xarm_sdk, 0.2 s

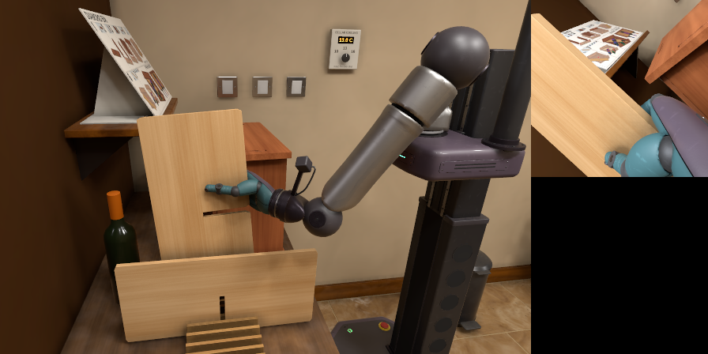R 629 165 351, 100 0 0, 0 -99 12, 3, tips 17 36 124, 21 55 126, 4 52 124, -13 49 122, -27 49 108. Base. Camera 636 832 631, -17 -92 -37, -99 17 2
arm.set_servo_cartesian([629.0, 165.2, 350.6, 90.8, -83.0, 89.1])
arm.set_gripper_position(27)
arm.move_thumb(16.7, 35.6, 124.2)
arm.move_index(21.0, 55.1, 126.4)
arm.move_middle(4.1, 52.4, 124.2)
arm.move_ring(-12.8, 48.6, 121.5)
arm.move_little(-26.6, 48.6, 108.4)
base.move(0.0, 0.0, 0.0)

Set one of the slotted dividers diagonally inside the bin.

arm.set_servo_cartesian([627.6, 163.0, 355.6, 89.1, -83.1, 90.8])
arm.set_gripper_position(0)
arm.move_thumb(21.4, 79.7, 97.5)
arm.move_index(18.6, 26.7, 111.3)
arm.move_middle(4.8, 43.3, 119.1)
arm.move_ring(-11.4, 43.2, 118.5)
arm.move_little(-27.0, 49.2, 108.8)
base.move(0.1, 0.1, 0.0)
